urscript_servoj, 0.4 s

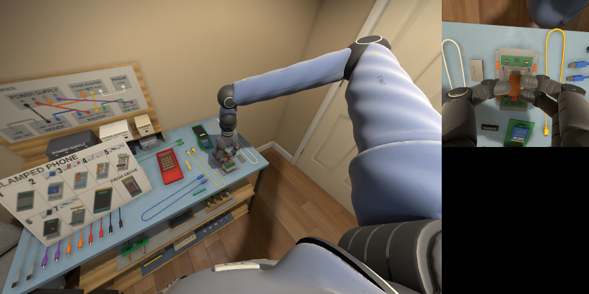R joints 102 40 -114 120 -72 0 62, 642 -189 71, 0 0 -100, -27 96 0, 14, tips 0 -19 159, 15 17 160, -15 17 160. Torso joints 679. Base. Head -15 45. Camera 135 -27 696, 68 -17 -71, -25 -97 0
servoj([1.7834, 0.7031, -1.9814, 2.0960, -1.2589, -0.0029, 1.0902])
rq_move(232)
set_thumb([0.000, -0.019, 0.159])
set_index([0.015, 0.017, 0.160])
set_middle([-0.015, 0.017, 0.160])
set_torso([0.679])
set_base([0.000, 0.000, 0.0000])
set_head([-0.2536, 0.7881])

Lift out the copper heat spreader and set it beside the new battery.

servoj([1.7943, 0.6035, -1.9804, 1.9421, -1.2541, 0.0634, 1.0507])
rq_move(255)
set_thumb([0.000, -0.017, 0.158])
set_index([0.015, 0.014, 0.159])
set_middle([-0.015, 0.014, 0.159])
set_torso([0.675])
set_base([0.000, 0.000, -0.0002])
